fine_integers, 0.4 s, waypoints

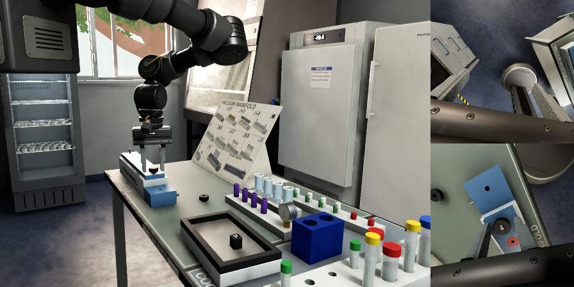R 381 -212 94, 0 0 -100, -51 86 0, 41. L 503 384 452, 0 0 -100, 0 -100 0, 110. Base. Camera -502 -669 362, 94 28 -20, 29 -96 0
38120,-21241,9386,-8267,30283,-16,4123,50323,38408,45202,31415,2,-11,11000,0,0,0

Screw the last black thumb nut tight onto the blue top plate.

38313,-23690,13268,-13977,28174,-4,4123,50291,38406,45217,31413,10,-9,11000,4,0,-2
